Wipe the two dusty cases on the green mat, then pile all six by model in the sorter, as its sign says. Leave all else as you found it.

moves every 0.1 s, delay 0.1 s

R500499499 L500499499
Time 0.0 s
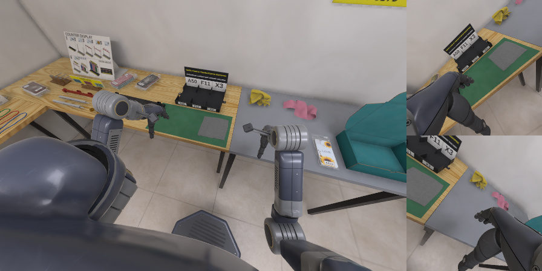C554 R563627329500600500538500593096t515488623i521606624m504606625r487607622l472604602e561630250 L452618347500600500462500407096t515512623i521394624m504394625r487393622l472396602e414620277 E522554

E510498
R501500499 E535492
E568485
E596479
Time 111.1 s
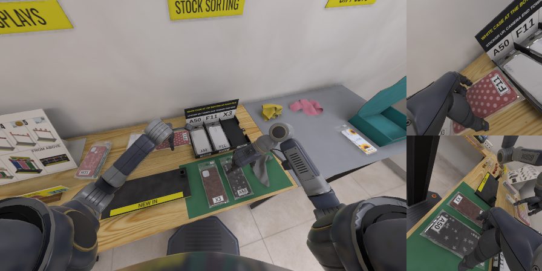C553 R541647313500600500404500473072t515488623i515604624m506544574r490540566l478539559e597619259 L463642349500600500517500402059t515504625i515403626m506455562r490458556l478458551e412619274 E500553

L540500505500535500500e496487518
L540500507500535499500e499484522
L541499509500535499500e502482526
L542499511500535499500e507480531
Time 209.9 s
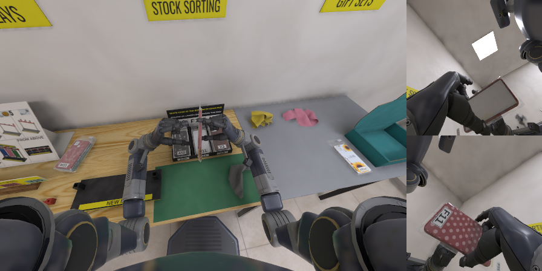C553 R499596328400500500500400500060t515495624i515595626m506545563r490542556l478542551e562634257 L485596323600500500500600500071t515513623i515396624m506456574r490459566l479461559e445635253 E500553

hold
L500499499
hold
R500500500 L499500498
R500501504500500496500 L492500495
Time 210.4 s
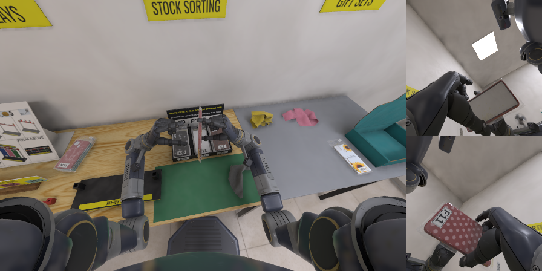C553 R499596328400500500500400500060t515495624i515595626m506545563r490542556l478542551e562634257 L482596323600500500500600500071t515513623i515396624m506456574r490459566l479461559e444635253 E500553

R500502509500499491500 L483500492
R499504513500498487500 L474500489500498504500
R499504515500498484500 L468499487500496510500
R499504513500498482500 L469498487500494514500
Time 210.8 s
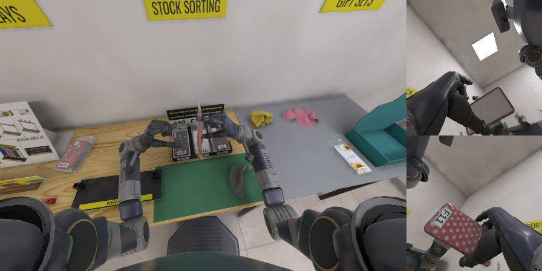C553 R498598331401512498488401500060t515495624i515595626m506545563r490542556l478542551e564632262 L475596320600503501497600500071t515513623i515396624m506456574r490459566l479461559e444635252 E500553

R499505512501498481500e517488523 L473498487499493516500
R499505510501498481500e518487523 L477498488499493517500
R499505509501499482500 L480499490498493517500
R498505509501499482500 L482499490498493517500
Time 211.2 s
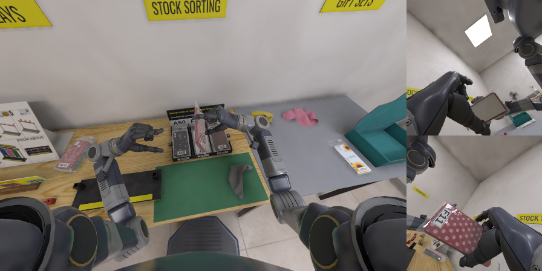C553 R498601337407535496465406498060t515495624i515595626m506545563r490542556l478542551e571628272 L464597316597522510478597497071t515513623i515396624m506456574r490459566l479461559e443635252 E500553

R498505508501498482500 L483499490497492517500e491499503
R498505507501498482500 L484500490497492516500
R498506507502498482500 L485501490496493516500
R498506507502498482500 L486501490495493516500
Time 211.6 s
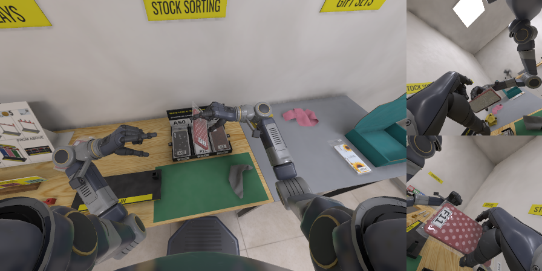C553 R498605341422562494438422496060t515495624i515595626m506545563r490542556l478542551e576621281 L455598312585549520452587488071t515513623i515396624m506456574r490459566l479461559e440635253 E500553

R498506506502498482500 L486502491495493517500e483497501
R498507506502498482500 L486503491495493516500e477497494
R498508506502498482500 L486503490495493516500e475496491
R497508506502498482500 L487503490494493516500e475495490
